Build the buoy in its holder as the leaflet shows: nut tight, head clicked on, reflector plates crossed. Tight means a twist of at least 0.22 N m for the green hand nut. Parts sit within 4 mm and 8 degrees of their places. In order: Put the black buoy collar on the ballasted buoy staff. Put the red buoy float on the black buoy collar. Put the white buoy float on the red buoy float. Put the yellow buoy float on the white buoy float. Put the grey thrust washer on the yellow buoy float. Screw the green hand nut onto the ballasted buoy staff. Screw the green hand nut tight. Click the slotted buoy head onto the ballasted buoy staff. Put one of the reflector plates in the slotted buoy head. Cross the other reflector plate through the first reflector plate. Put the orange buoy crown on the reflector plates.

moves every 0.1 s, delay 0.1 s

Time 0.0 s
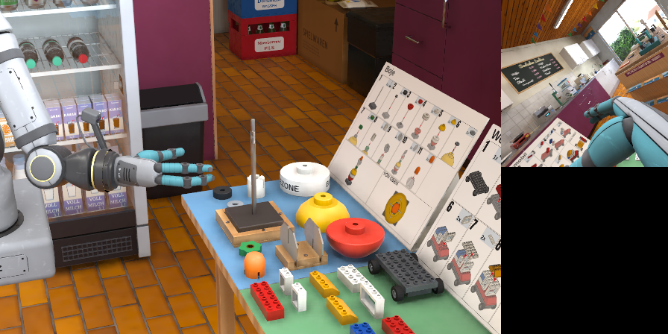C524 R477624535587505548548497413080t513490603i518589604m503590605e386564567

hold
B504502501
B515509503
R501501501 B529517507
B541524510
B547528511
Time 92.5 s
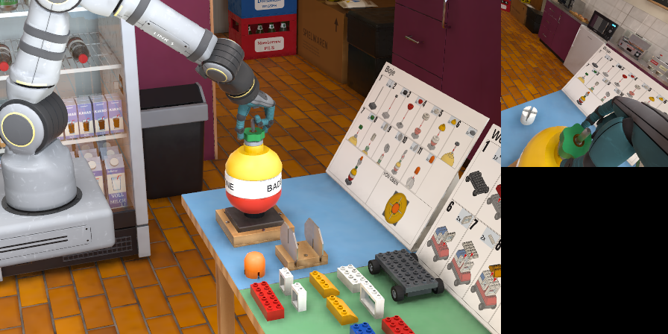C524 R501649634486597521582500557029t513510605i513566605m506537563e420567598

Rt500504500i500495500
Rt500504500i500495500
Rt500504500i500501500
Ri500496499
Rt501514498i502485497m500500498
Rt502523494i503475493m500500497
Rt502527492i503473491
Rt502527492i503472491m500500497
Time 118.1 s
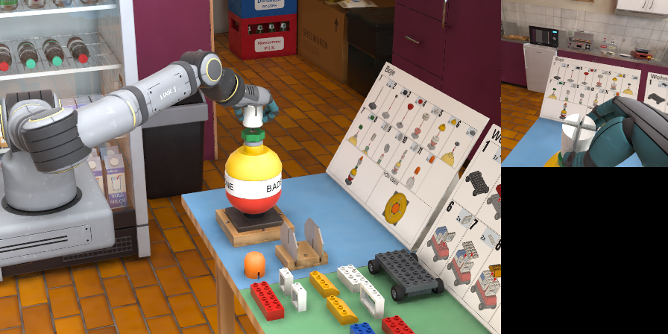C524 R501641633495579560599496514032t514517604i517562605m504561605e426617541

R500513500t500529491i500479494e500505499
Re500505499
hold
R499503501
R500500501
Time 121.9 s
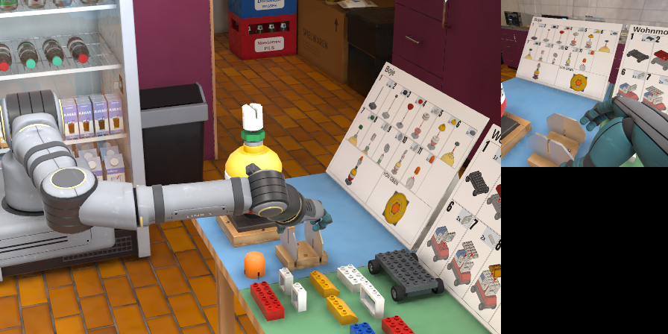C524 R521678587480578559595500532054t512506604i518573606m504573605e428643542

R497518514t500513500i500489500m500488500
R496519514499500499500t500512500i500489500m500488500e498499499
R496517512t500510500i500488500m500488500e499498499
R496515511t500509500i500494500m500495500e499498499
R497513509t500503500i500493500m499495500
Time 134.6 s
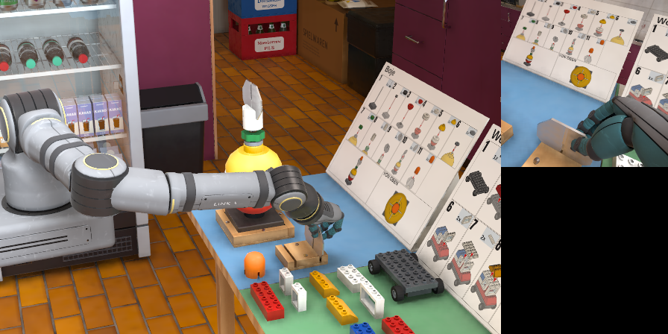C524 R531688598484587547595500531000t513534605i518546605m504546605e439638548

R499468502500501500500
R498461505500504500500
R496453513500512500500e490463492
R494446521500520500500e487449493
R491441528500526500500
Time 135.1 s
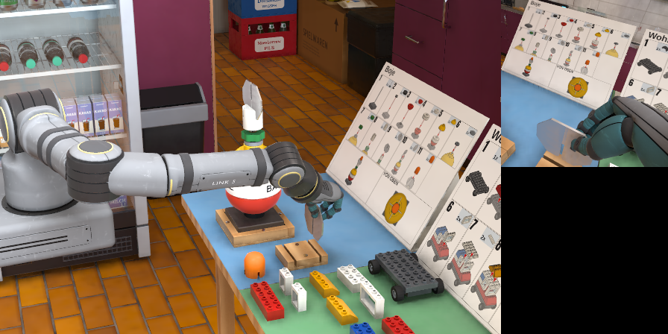C524 R531674600488587548597500524000t513535605i518546605m504546605e437627546

R490438532501529499500
R489438534501530499500e484412522
R489438535501530499500e484413535
R489438536501530500500e483419545
R489437536501531500500e483429551
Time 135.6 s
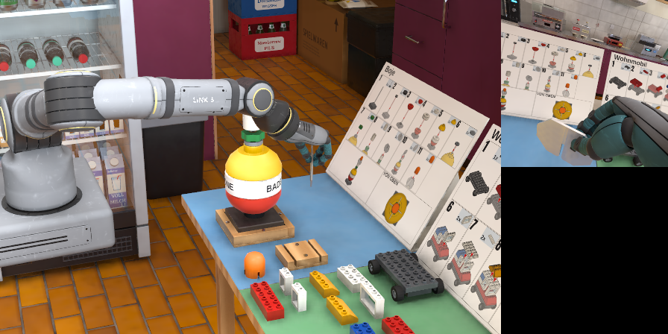C524 R528649613508587549599499485000t513535605i518546605m504546605e430594554

R489437536500531500500e483440554
R490436535500531499500e485451555
R489436535500531499500e488461555
R487436533500532499500e489468554
R477439527500533499500e484473551
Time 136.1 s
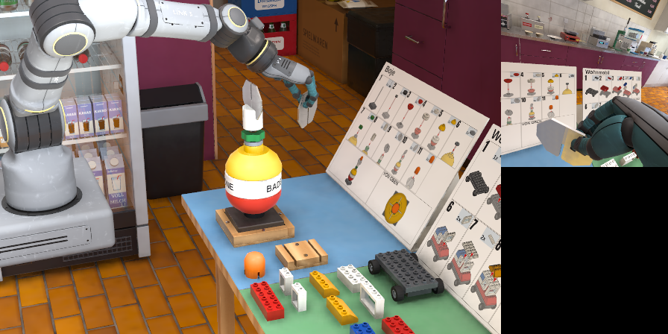C524 R524624626528587541584499446000t513535605i518546605m504546605e425574575

R466442518500534499500e477476546
R453451505500534499500e469480535
R445462496499533500500e469487519
R444481494499528500500
R448498499499521500500
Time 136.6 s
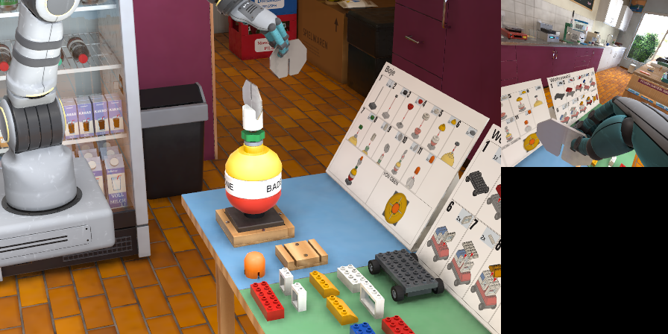C524 R509603630544586525552498415000t513535605i518546605m504546605e414567587

R460510504499513500500
R472516508
R485514506
hold
R498503501t502511496
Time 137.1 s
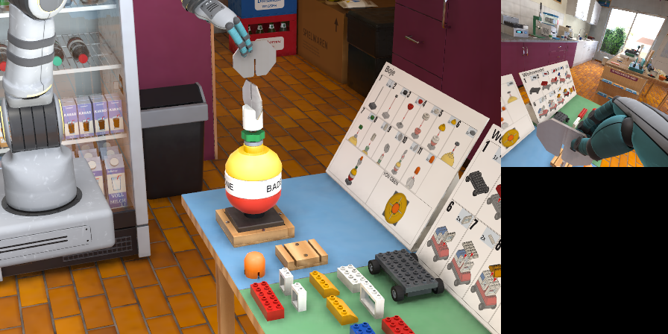C524 R496606632548586517539497408000t513535605i518546605m504546605e412566586

R499501500500500501500
hold
hold
R500502500
R500504499500501500500
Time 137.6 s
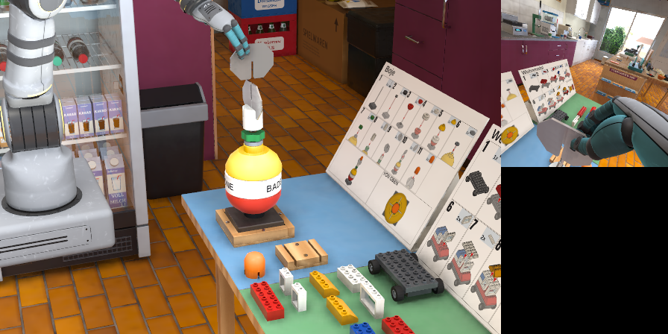C524 R496607632547587517539497408000t513535605i518546605m504546605e412566587

R499506499
R499507499499501500500
R499508499
R499508499
R500508500
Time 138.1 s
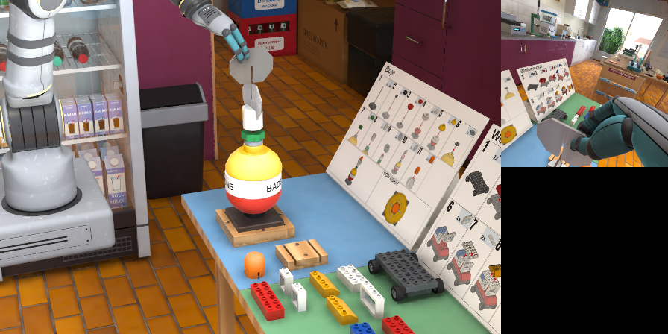C524 R495609632547587516538496407000t513535605i518546605m504546605e412566587

R500508500
R500508500
R500508500
R500508500
R500508500
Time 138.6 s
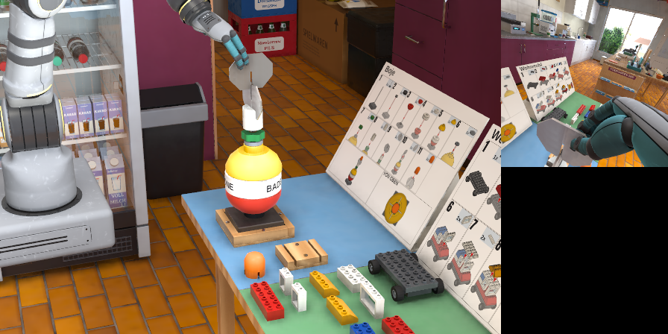C524 R495612632547587515538496407000t513535605i518546605m504546605e412566587

R500508500
R500508499
R501508500
R501508500
R501509500
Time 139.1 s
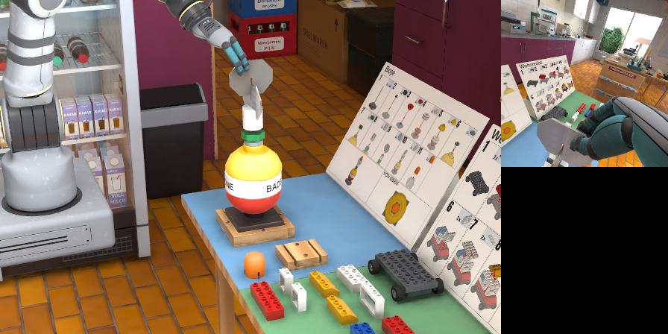C524 R495615632547587515538496407000t513535605i518546605m504546605e412566588

R500509500
R500509499
R501508500
R501508500
R501508501
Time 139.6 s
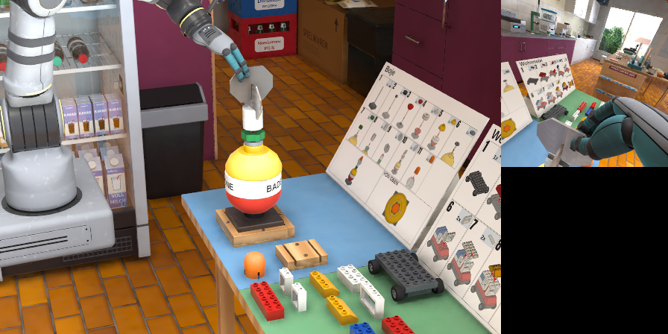C524 R495619632547587515538496407000t513535605i518546605m504546605e412566589

R501508500
R501508500
R501508500
R500508500
R500508500
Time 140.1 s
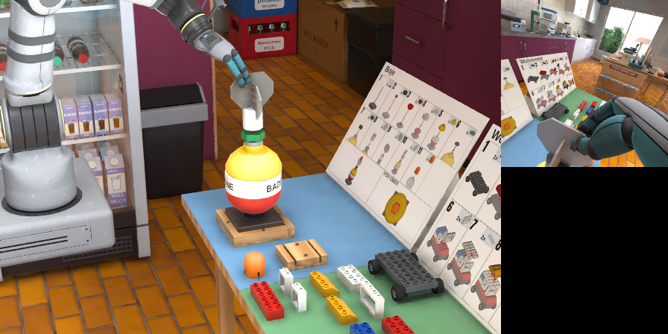C524 R496622632547587515538496407000t513535605i518546605m504546605e412566590

R500508500
R500508500
R500508500
R500508500e497498505
R500508500e497498506
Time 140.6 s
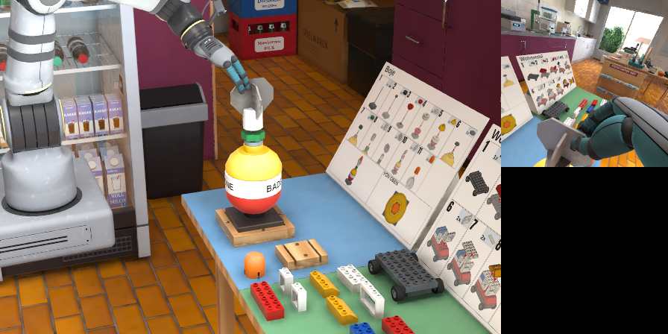C524 R495625632547587515538496407000t513535605i518546605m504546605e412565591

R501507500
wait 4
Rt501505498i499497499m500498499
Rt499500500i500499500m500499500
Rt500499500i500501500m500501500
R500500499t500499500i500502500m500502500
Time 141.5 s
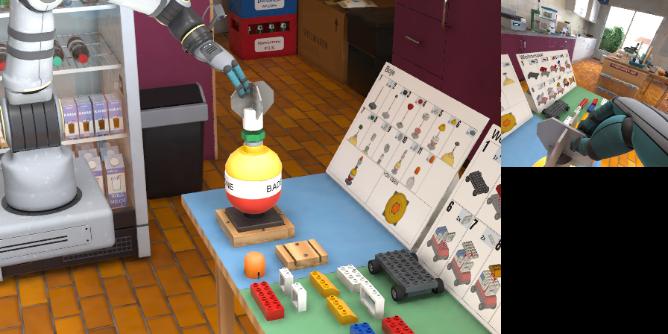C524 R496626632547587515538496407001t513533605i518546605m504546606e411565593

R497495499t500498500i500503500m500503500
R493489497t500497500i500503500m500503500
R489479492t500491500i500508500m500508500
R486473483500502500500t500486500i500513500m500513500
R490474466501505499500t500483500i500517500m500516500
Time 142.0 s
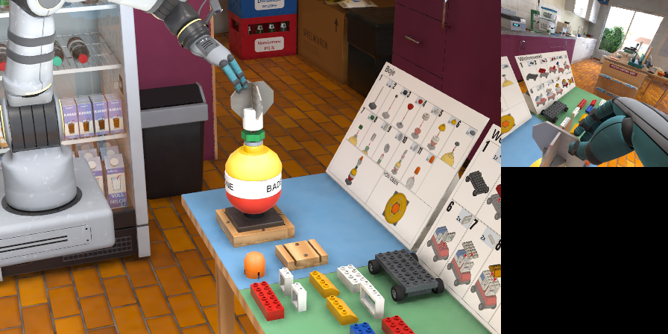C524 R493621630547587515537496407016t513525605i518555605m504555605e412567585

R495483450501508499500t500481500i500519500m500518500
R500501440501511498500t500484500i499515500m500515500
R501520441501513498500i499509500
R502541452501513498500e491504488
R501556464501513499500
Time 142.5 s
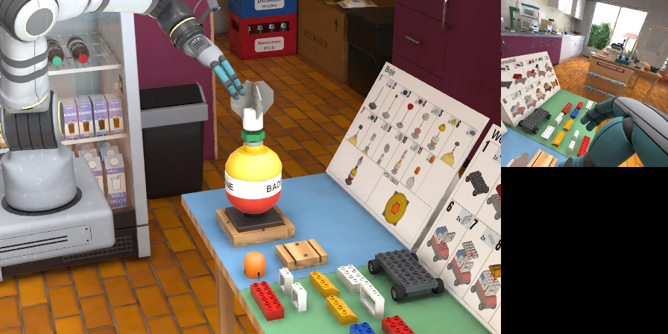C524 R492622609551585510524497403057t513505605i517575606m504574605e410572570

R501566474501512499500
R500567479501511499500
R500556484501509499500
R500541488500507499500
R500530491500505499500
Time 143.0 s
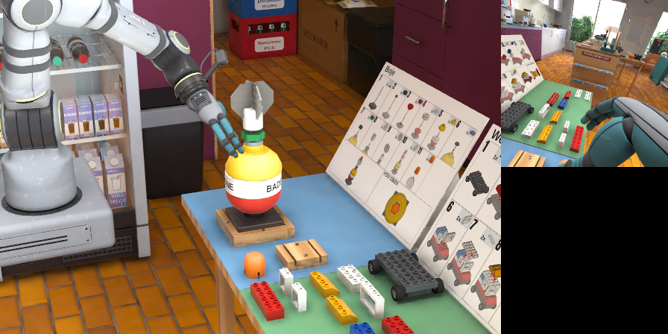C524 R492645601553584504510498401058t513504605i517575606m504575605e412568580

R500525493500504500500e502492533
R500519493501504499500e492490547
R501517494501504499500e480490580
R501528492501505499500e483502612
R501549487500507500500e502522628
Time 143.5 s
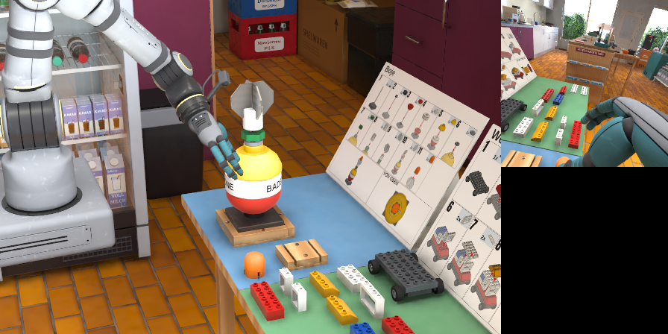C524 R492653598555583501504499400058t513504605i517575606m504575605e408564604

R501566483500509500500e522544624
R501570480501510500500e534560605
R500566480501510500500e535563580
R500558482501509500500e532559556
R500545486501507499500
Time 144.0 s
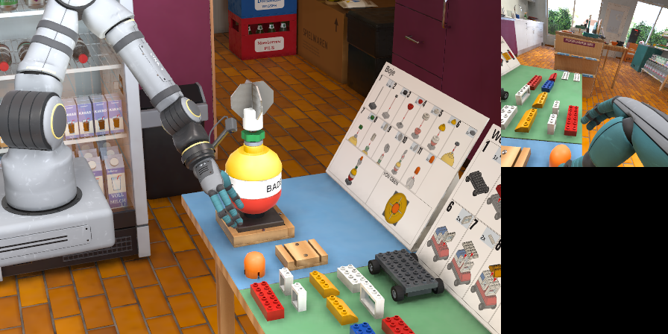C524 R493678591555583495492499400058t513504605i517575606m504575605e418585645

R500533490501505499500
R500521494
hold
R500505499
hold
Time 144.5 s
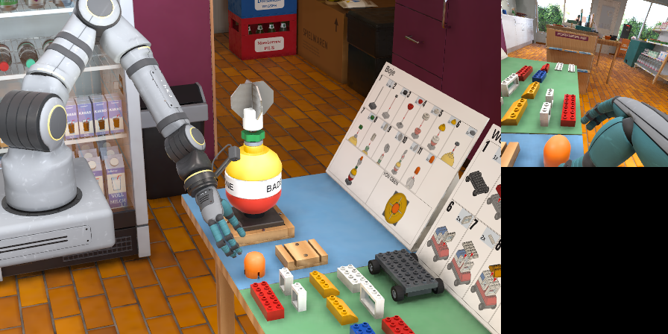C524 R493687589556582493487500401058t513504605i517575606m504575605e423594650

hold
R504508499500500501500t500501500i500498500m499497500
R509514498i500499500m499499500e512515504
R512519498t500505500i500496500m500498500e515521506
R513519498t500503500i500498500m500499500e514522507
R511517498t500501500m500498500e513520504
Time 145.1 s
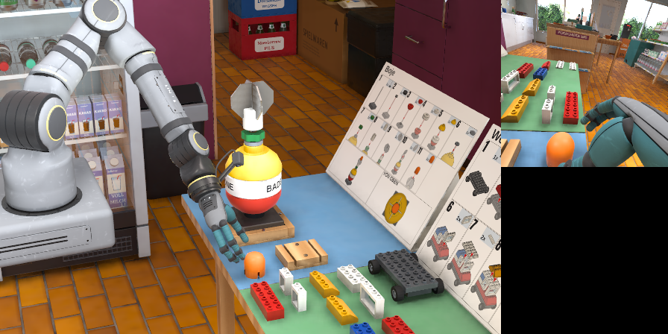C524 R495691588555583493487500401053t513506605i517572605m503573605e427599652

R510515498m500499500e511517503
R509514499t500501500i500498500e509515502
R508512499t500506500i500496500m500498500e508514502
R505509499t500509499i500494499m500497499e506510501
R503505499t499499500i500501500m500499500e503505501
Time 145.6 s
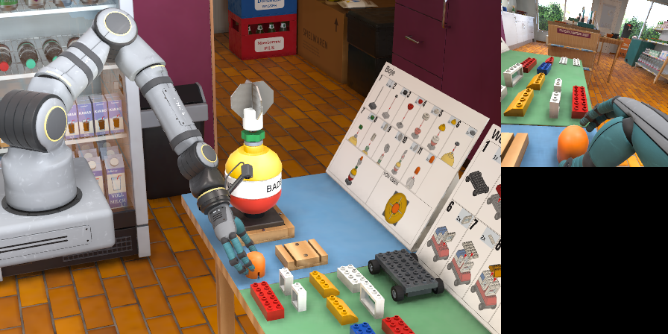C524 R499697588555583493487500401048t513510605i517569605m503571605e431605653

Rm500501500e501502500
hold
hold
Rm500501500
Rt500503500i500495500m500495500
hold
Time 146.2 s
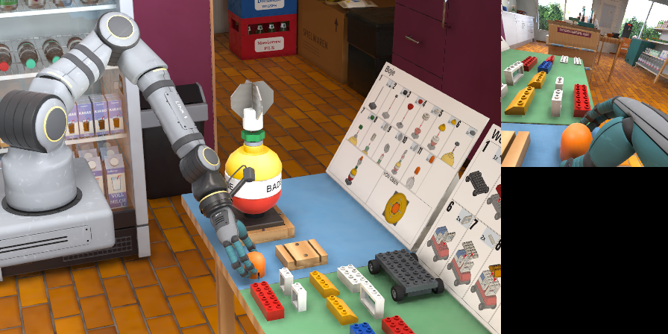C524 R500697587555583493487500401051t512507605i517571605m503571605e431606653

Rm500495500
Rt500502500i500495500m500495500
Rt500503500i500495500m500495500
Ri500494500m500495500
Rt500504500i500494500m500495500
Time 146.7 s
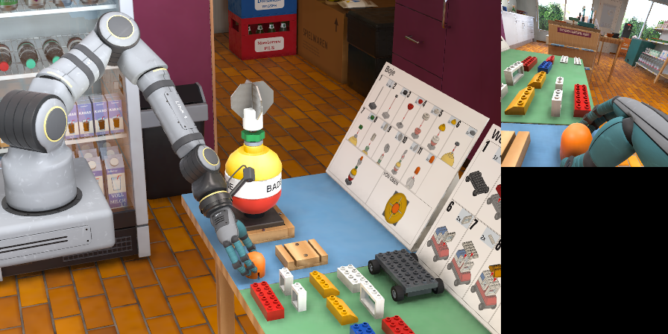C524 R500697587555583493487500401039t513511605i517563606m503563605e431606653

Rt500501500i500499500m500495500
Rm500495500
Rt500504499i500496499m500499499
Rt501513498i500491498m500498499
Rt501519496i500487497m500496498
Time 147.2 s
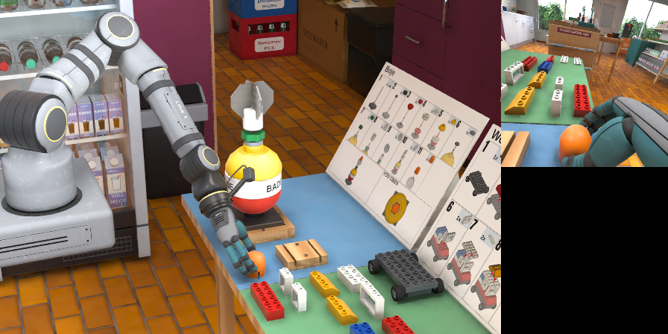C524 R500697588555583493487500401035t513512605i517560605m503559605e431606653

Rm500495498
Rt501518496i500487497m500493498
hold
Rt502519497
hold
Rt502520496i499487497
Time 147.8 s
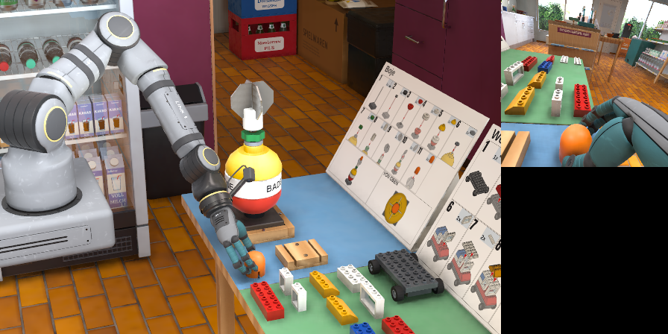C524 R500697588555583493487500401033t512513605i518559605m503559605e431606653

R500499500i499486497
R500489500t502521495i499486496
R500477500t502521496e491482497
R500465500e485474495
R501457500e481470493
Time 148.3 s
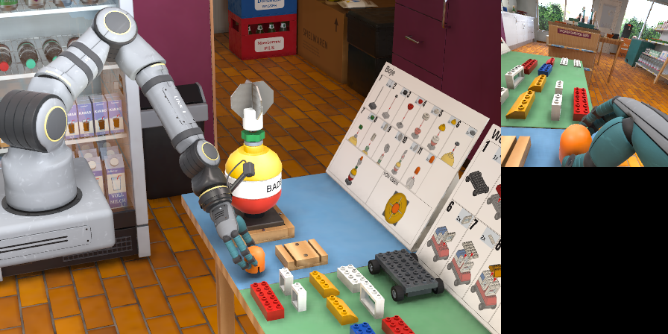C524 R500692588555583493487500401033t512513605i518559605m503559605e429601652

R501447500e475464489
R501438500
R500432499500499500500
R500429499
R500428499
